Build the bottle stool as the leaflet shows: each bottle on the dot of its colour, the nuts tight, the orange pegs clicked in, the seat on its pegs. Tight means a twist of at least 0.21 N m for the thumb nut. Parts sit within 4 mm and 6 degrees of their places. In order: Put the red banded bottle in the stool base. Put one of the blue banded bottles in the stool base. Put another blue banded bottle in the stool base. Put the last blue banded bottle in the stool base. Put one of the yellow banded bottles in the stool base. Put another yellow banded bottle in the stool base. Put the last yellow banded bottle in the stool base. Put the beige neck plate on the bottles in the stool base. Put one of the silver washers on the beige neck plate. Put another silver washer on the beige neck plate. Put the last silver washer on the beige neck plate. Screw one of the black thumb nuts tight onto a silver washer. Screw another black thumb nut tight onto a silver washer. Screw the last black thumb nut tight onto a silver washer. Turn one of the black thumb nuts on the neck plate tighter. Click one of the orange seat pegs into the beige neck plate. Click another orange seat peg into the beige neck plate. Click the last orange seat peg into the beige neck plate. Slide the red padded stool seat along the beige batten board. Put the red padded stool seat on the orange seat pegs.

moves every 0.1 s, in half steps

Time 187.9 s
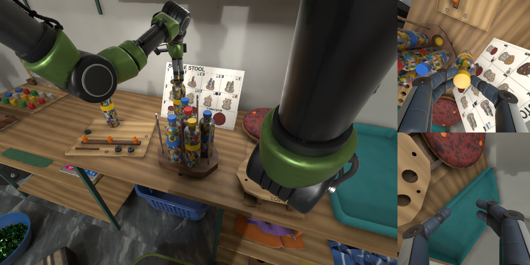C539 R608595370541580544555440558045t500468646i512530647m488530647e535550294 L481576435500600498479502598020t500518643i512482646m488480646e439537347

L629502490501522498500t500473487i500524489m500528487
L624502478501522498500
L606502462501520498500
L586502445501518498500
L555502429501516498500
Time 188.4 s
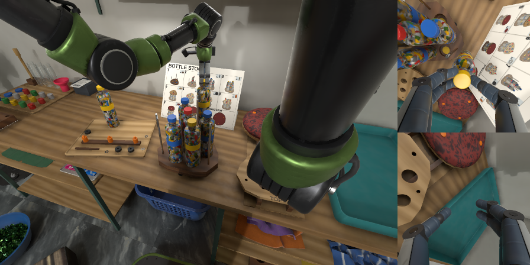C539 R608595370541580544555440558045t500468646i512530647m488530647e535550294 L507578430500600498495502600020t500518643i512482646m488480646e451531348

L528502417501514498500
L495502406501512498500
L473504406500508500500
L459510416
L457514435498504499500
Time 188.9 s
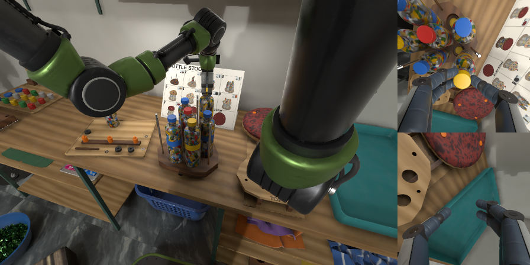C539 R608595370541580544555440558045t500468646i512530647m488530647e535550294 L507579411500600499503501600020t500518643i512482646m488480646e445541335

L469526459
L482536478
L492542491
L495540496
L497526497
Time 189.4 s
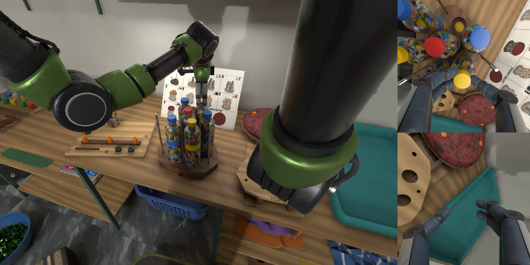C539 R608595370541580544555440558045t500468646i512530647m488530647e535550294 L504587405501600498504502600020t500518643i512482646m488480646e440544330

hold
L496500499502500501500
hold
hold
Lt500479491i500518493m500522491
L498498499t500493498i500506498m500508498
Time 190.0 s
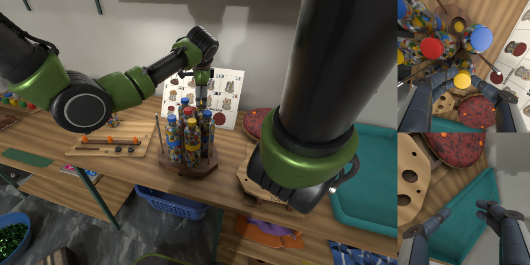C539 R608595370541580544555440558045t500468646i512530647m488530647e535550294 L503588405500600498504502600020t500519644i512482646m488480646e440544330

Lt500501500i500499500m500499500
Lt500502500i500498500m500498500
Lt500502500i500497500m500497500
Lt500503500i500496500m500496500
hold
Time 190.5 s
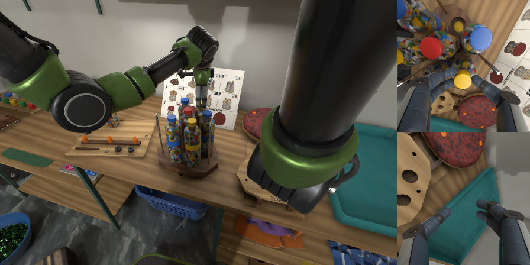C539 R608595370541580544555440558045t500468646i512530647m488530647e535550294 L503588406500600498504502600029t500523644i512478646m488476646e440544330

hold
Li500497500
Lt500502500m500499500
L497494497t500506501i500494500m500496500
L496476499t500507501i500494500m500495500
L492454500t500506501i500495501
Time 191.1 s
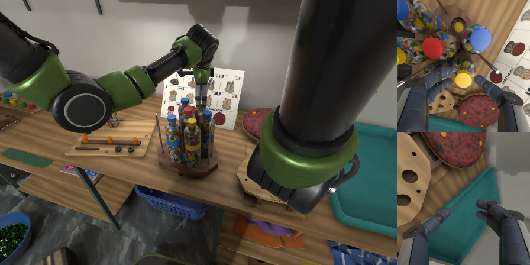C539 R608595370541580544555440558045t500468646i512530647m488530647e535550294 L503586406500600498504502600041t500529645i512471646m488471646e440544330

L480444504500496500500
L462448509500492500500
L433464519500484500500
L408482526500480500500
L387492534500474500500
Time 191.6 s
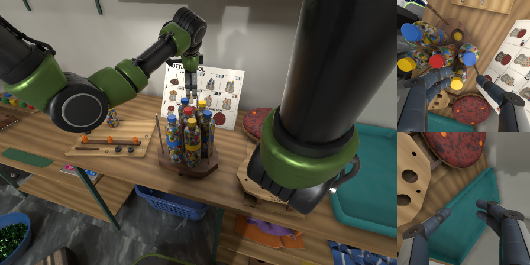C539 R608595370541580544555440558045t500468646i512530647m488530647e535550294 L491578409501600498494502600045t500531645i512469647m488469646e437545331

L376498537500472500500
L369498539502470501500
L367500538501470503500
L366500540501470503500
L368500541501470503500
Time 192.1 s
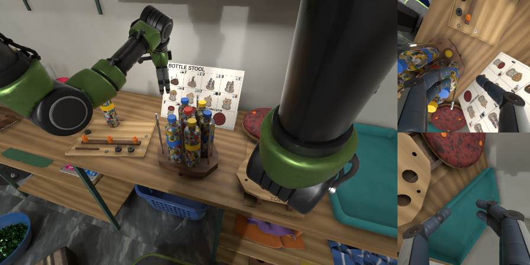C539 R608595370541580544555440558045t500468646i512530647m488530647e535550294 L463578419501600499472501596045t500532645i512469647m488469646e427548330

L368500541502470501500
L369500539502470501500
L367500538500472500500
L366498540499472502500
L366498540499472502500
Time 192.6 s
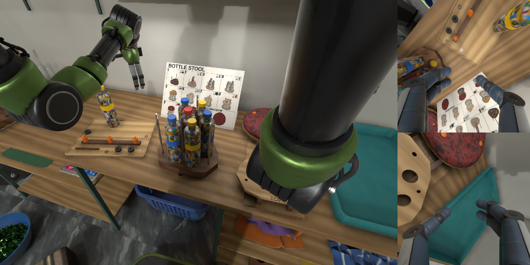C539 R608595370541580544555440558045t500468646i512530647m488530647e535550294 L434578428501600499452501588045t500532645i512469647m488469646e420548333

L368498541501470503500
L369500539502470501500
L369500539502470501500
L369498539502472501500
L369500539499472502500
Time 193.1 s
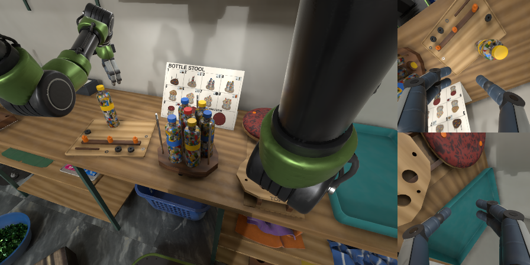C539 R608595370541580544555440558045t500468646i512530647m488530647e535550294 L405578438501600500433501575045t500532645i512469647m488469646e413546340

L378504536499474502500
L392510531499478502500
L422522522501484503500
L450528514502490501500
L478524504502494501500
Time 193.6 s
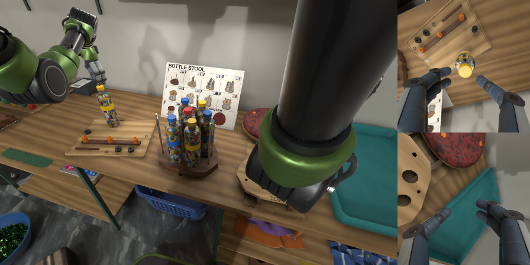C539 R608595370541580544555440558045t500468646i512530647m488530647e535550294 L386583444501600499424501565045t500532645i512469647m488469646e407542347

L492510500
hold
hold
L496514499i500501500
L492530500t500495499i500505499m500504499
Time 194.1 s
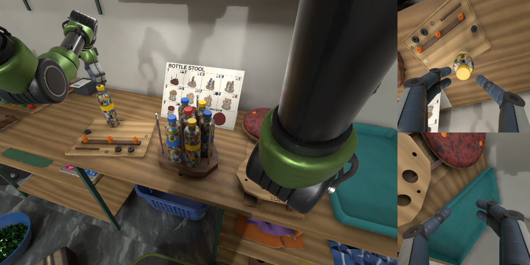C539 R608595370541580544555440558045t500468646i512530647m488530647e535550294 L386585444501600500423501564045t500531645i512469647m488469646e407542347

L490540497t500499500i500501500m500501500
L492536498t500493499i500506499m500506499
L497524497t500501501i500499500m500500501
hold
hold
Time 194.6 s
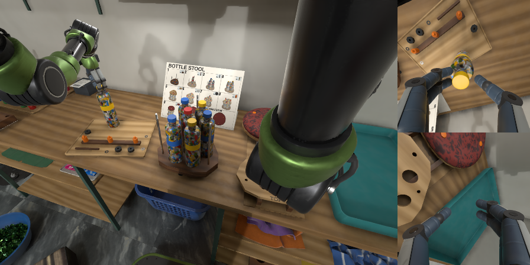C539 R608595370541580544555440558045t500468646i512530647m488530647e535550294 L385591444501600500423501564040t500529646i512472646m488472647e406542347

Lt500496500i500504500m500504500
Lt500488500i500512500m500513500
Lt500488500
L499498497t500496499i500502500m500503499
Lt500487495i500508497m500511496
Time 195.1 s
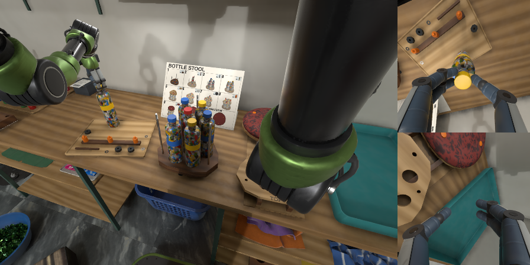C539 R608595370541580544555440558045t500468646i512530647m488530647e535550294 L385591444501600500423501564025t500521646i512481646m488478647e406542346

Lt500475488i500516493m500521491
L499494497t500469483i500523490m500528488
L499480497t500474486i500517493m500527488
L499462497t500479490i500513495m500525490
L501442498498502499500t500481492i500512496
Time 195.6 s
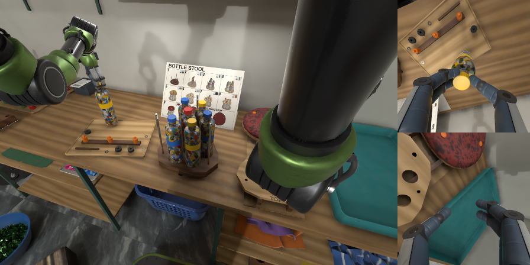C539 R608595370541580544555440558045t500468646i512530647m488530647e535550294 L385587444501600500423501564018t500517644i512485644m488478647e406542347

L501430498499502497500
L500434500499500497500t500477489i500515494m500527489
L498446499t500474487i500517493m500529488
L499468497t500471485i500519492m500532486
hold
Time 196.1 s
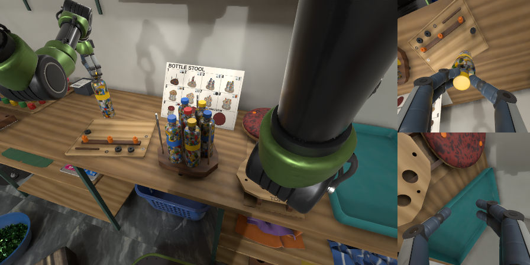C539 R608595370541580544555440558045t500468646i512530647m488530647e535550294 L385576444502600499424502564018t500517644i512486645m488478647e406541349

hold
hold
L520496489500504500500
L544496480500506500500
L575496467500512500500
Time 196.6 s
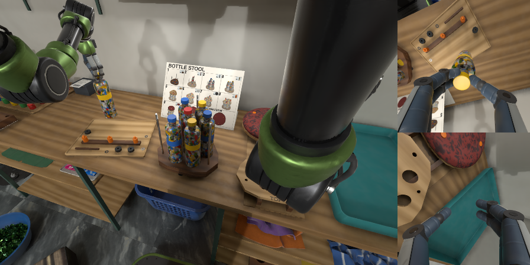C539 R608595370541580544555440558045t500468646i512530647m488530647e535550294 L389576442502600499425502566018t500517644i512486645m488478647e407542348

L597496459500518500500
L611496453500522500500
L617496453500524500500
L620498451499526497500
L618500451499526497500
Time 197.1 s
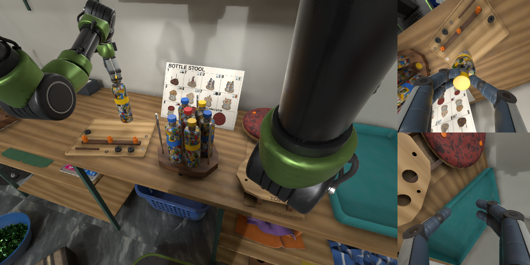C539 R608595370541580544555440558045t500468646i512530647m488530647e535550294 L414576432501600499438502578018t500517644i512486645m488478647e414546338

L616502450499528497500
L617502448500528500500
L616504444500528500500
L613502441501528498500
L610504436499530497500
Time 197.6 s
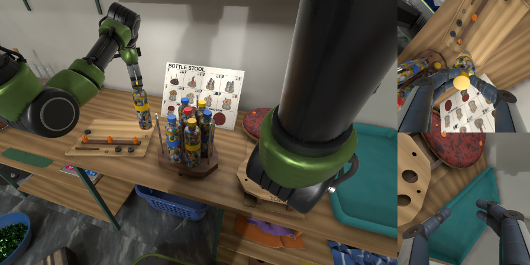C539 R608595370541580544555440558045t500468646i512530647m488530647e535550294 L440577420501600499456501590018t500517644i512486645m488478647e419549329

L607502433499530497500
L606504428501530498500t500472486m500532485
L602504427501530498500
L596506427500530500500
L588506431498528499500
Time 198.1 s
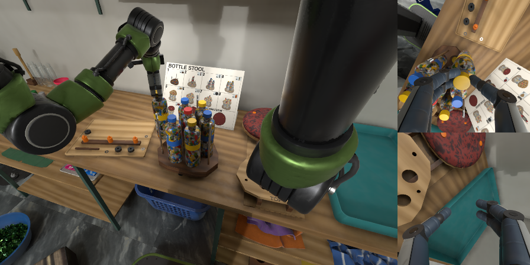C539 R608595370541580544555440558045t500468646i512530647m488530647e535550294 L462578405500600499477501597018t500517644i512486645m488478647e422551321

L570510444498524499500
L552518460499518497500
L530528476501512498500
L514536488
L502540494
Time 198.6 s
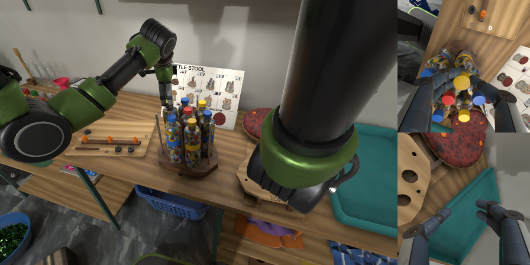C539 R608595370541580544555440558045t500468646i512530647m488530647e535550294 L472584398500600498488502599018t500517644i512486645m488478647e422552317

L499538497
L497526497
hold
hold
hold
L498484499
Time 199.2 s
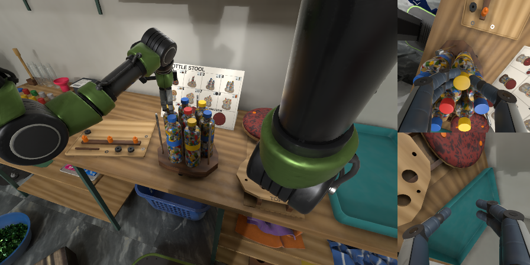C539 R608595370541580544555440558045t500468646i512530647m488530647e535550294 L472588398500600498488502599018t500517644i512486645m488478647e421552315

L498472499
L498462499
L499462497
L499472497
Lm500533484
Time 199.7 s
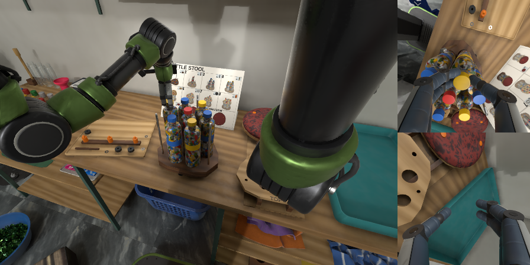C539 R608595370541580544555440558045t500468646i512530647m488530647e535550294 L472582398501600498488502599018t500517644i512486645m488478647e422552317

hold
hold
hold
L497506495
L498516493
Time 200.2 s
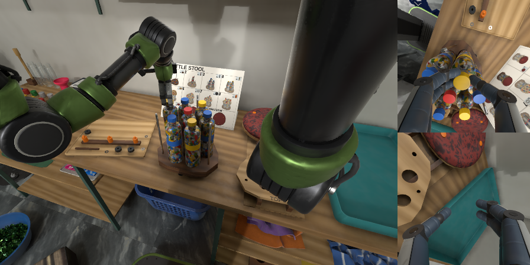C539 R608595370541580544555440558045t500468646i512530647m488530647e535550294 L472583398500600498488502599018t500517644i512486645m488478647e422552317

L498524493
L497526495
L497526497
L496524499
L496516499
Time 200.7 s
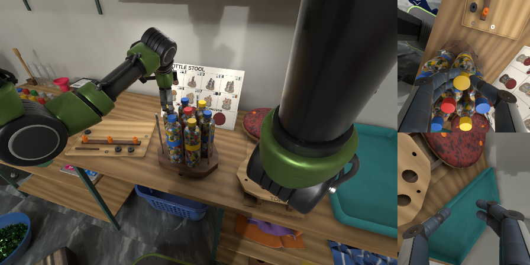C539 R608595370541580544555440558045t500468646i512530647m488530647e535550294 L472588397500600498488502599018t500517644i512486645m488478647e421552315

hold
hold
hold
L499490497
L499476497t500473487
L499464497
